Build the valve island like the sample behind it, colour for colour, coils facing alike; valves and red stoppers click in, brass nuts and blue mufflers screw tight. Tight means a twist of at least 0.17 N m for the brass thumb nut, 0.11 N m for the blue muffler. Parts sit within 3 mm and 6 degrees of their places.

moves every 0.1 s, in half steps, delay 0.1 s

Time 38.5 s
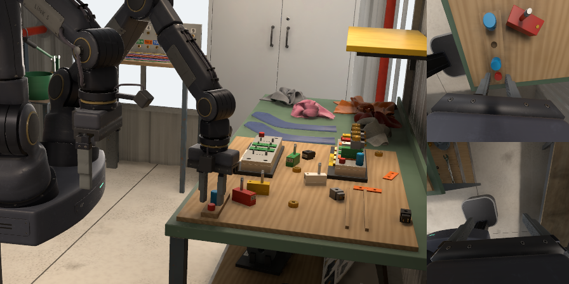C515 R449588513500600501478501402110e393491552 L502627584500600500591500458032e460514622

L497512501
L497506501
hold
hold
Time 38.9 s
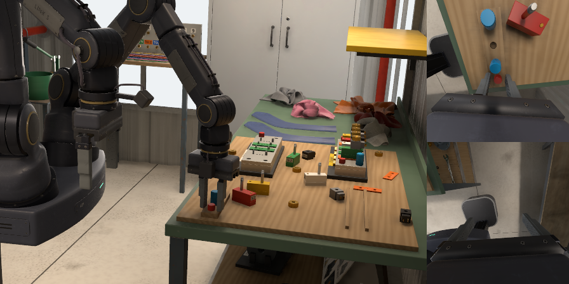C515 R449588513500600501478501402110e393491552 L502629584500600500591500458032e461516621

L499498502500500500468
hold
hold
hold
hold
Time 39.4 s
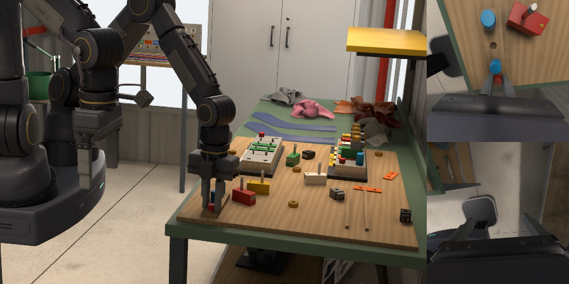C515 R449588513500600501478501402110e393491552 L502629584500600500591500458020e461516621

hold
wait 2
L497488501
L499476502
L499456506
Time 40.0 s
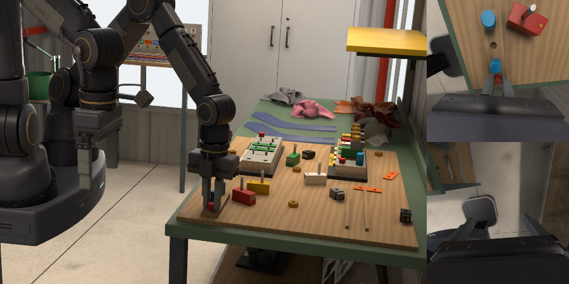C515 R449588513500600501478501402110e393491552 L502628584500600500591500458016e460515622

L502442514
L508442533
L517452556
L525468582500498500500
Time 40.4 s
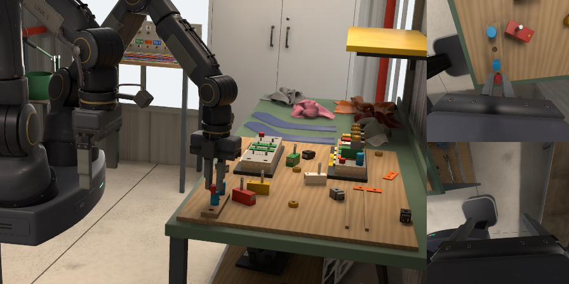C515 R449588513500600501478501402110e393491552 L503617588500600500591500458016e457510627

L532480601
L536486619
L538486625
L538484625502498501500
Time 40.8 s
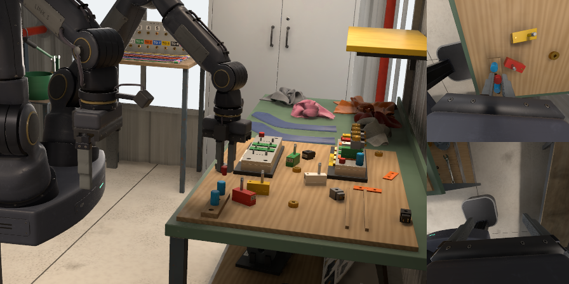C515 R449588513500600501478501402110e393491552 L511613610500600500591500459016e456507639

L538484625
L540484625500498500500
L540484625
L539486623
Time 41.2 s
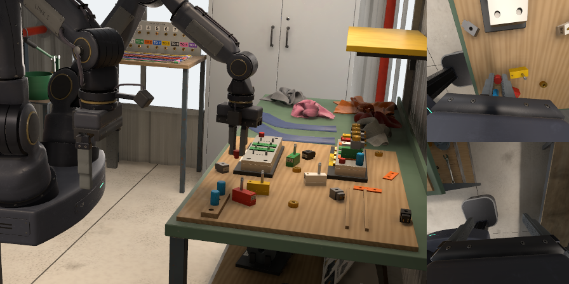C515 R449588513500600501478501402110e393491552 L519610636500600500592500460016e457507652

L535488616501498498500
L528498595
L522510576
L514530547
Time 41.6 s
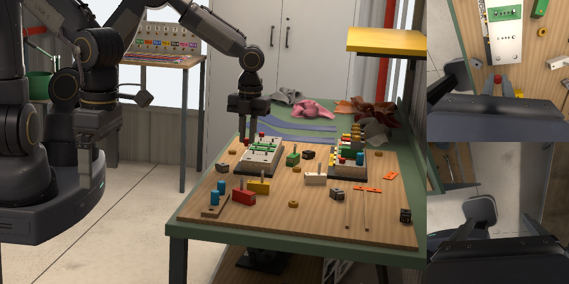C515 R449588513500600501478501402110e393491552 L526609659500600500592500461016e458509662

L510544530
L503542513e521520511
L500530504
L497514501
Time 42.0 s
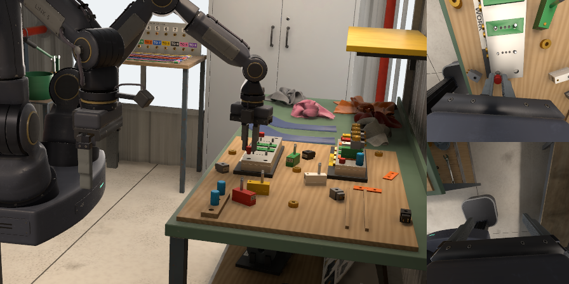C515 R449588513500600501478501402110e393491552 L528617664500600500592500461016e463513664

hold
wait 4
L499498497
hold
hold
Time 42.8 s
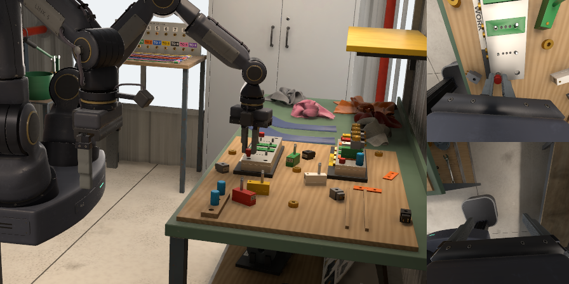C515 R449588513500600501478501402110e393491552 L528618664500600500592500461016e464514665

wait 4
L497502501
L498506504
L498510504
L499514502
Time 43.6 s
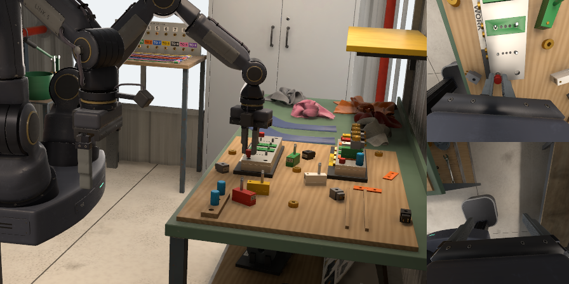C515 R449588513500600501478501402110e393491552 L528619664500600500592500461016e464514665

L498518499
L498520499
L498522499
L496522498
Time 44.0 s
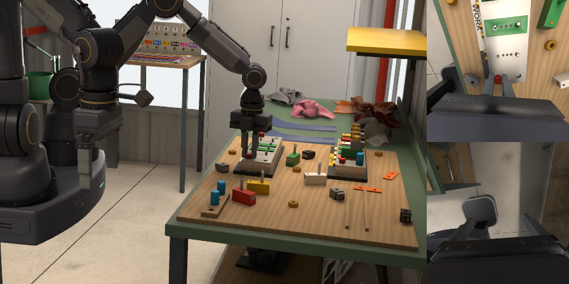C515 R449588513500600500478501402110e393491552 L528622665501600500592500461016e466516665

L496524498
hold
hold
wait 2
L496514498
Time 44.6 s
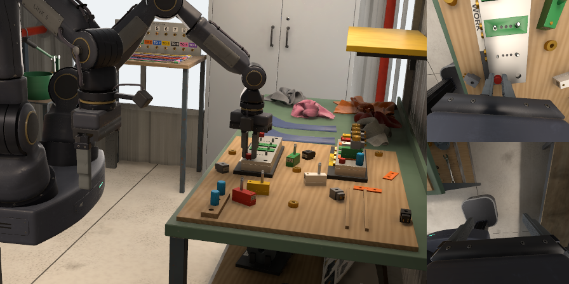C515 R449588513500600501478501402110e393491552 L528622665501600500592499461016e466516665

L496506498
L496500498
L496496498
hold
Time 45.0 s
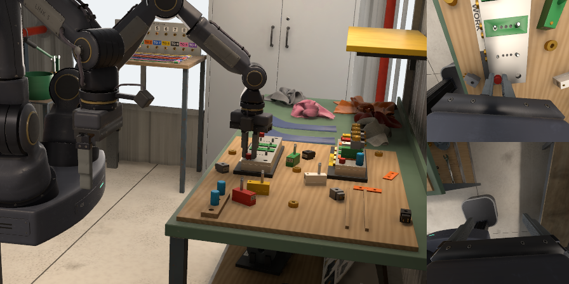C515 R450588513500600501478501402110e393491552 L528622665500600500592500461016e465516665

L496494498
hold
hold
L496494498499500502510
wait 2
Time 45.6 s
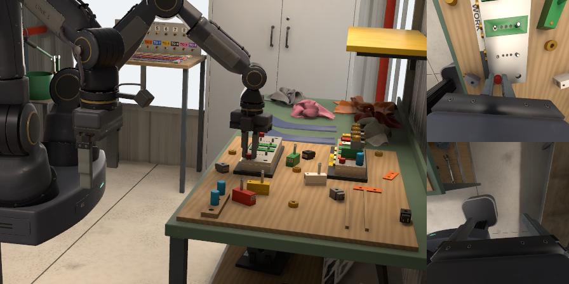C515 R449588513500600500478500402110e393491552 L528622665500600500592500461016e465515665

hold
hold
L500498500
hold
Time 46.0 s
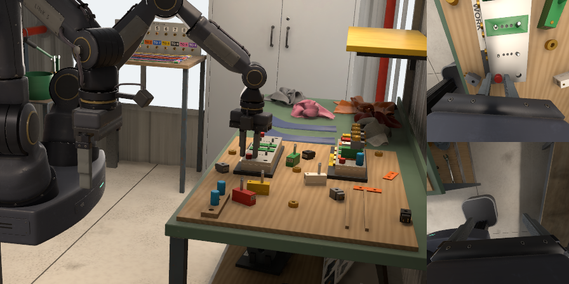C515 R449588513500600500478501402110e393491552 L528621665500600500592500461026e465515665

hold
hold
L498488499
L497474496
L494458486
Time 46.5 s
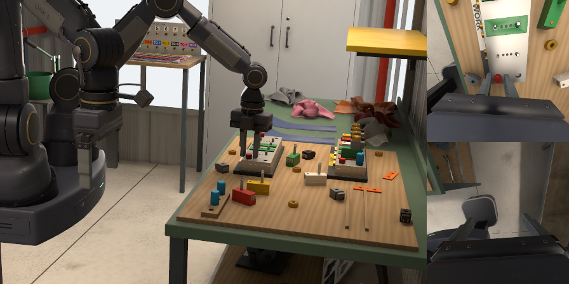C515 R449588513500600501478501402110e393491552 L528621665500600500592500461026e465515665

L486450470500500500508
L479460444
L472476418500498500500
L464494394
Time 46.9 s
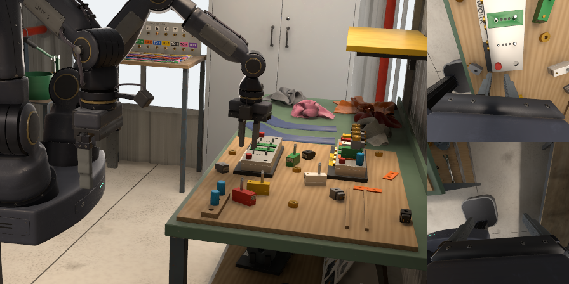C515 R449588513500600500478500402110e393491552 L526612658500600500592500461026e460511663

L457500377501498498500
L452502368500498500500
L452502368500498500500
L452504364500498500500
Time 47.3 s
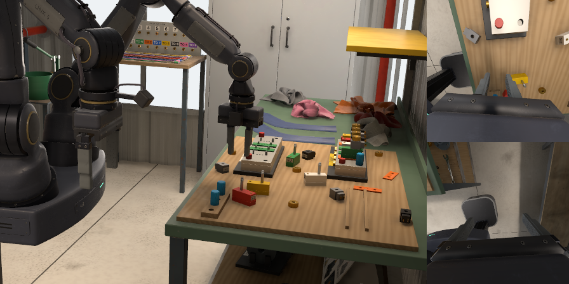C515 R449588513500600500478501402110e393491552 L518612634500600500593500462034e457507653

L453504366500498500500
L454502374
L459502390498498499500
L468508412498498499500
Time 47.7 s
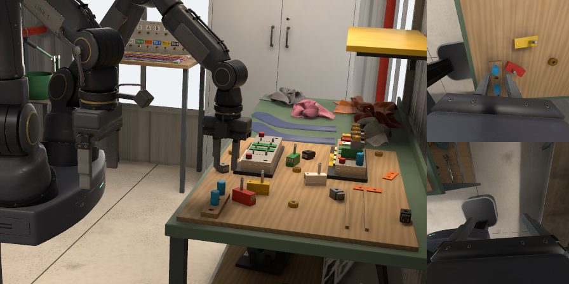C515 R449588513500600501478501402110e393491552 L509613607500600501593500464034e455506638

L476516436
L488526467
L492530485
L497522496
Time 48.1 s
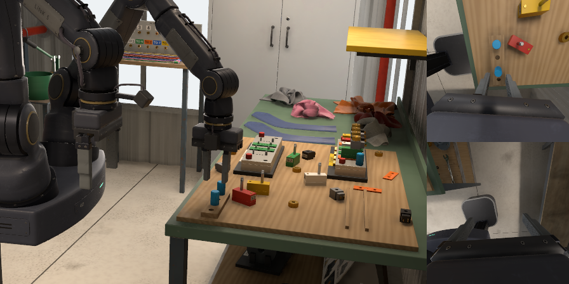C515 R449588513500600501478501402110e393491552 L504616592500600500594500465034e455508629

L497510501
L499502502
hold
L499500502500498500500
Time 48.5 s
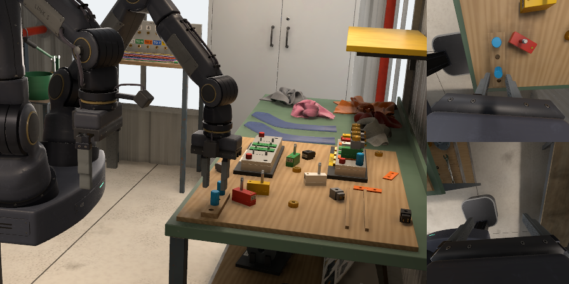C515 R449588513500600501478501402110e393491552 L504619592500600500594500465034e456510628

hold
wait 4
L498498504
Le504502509
hold
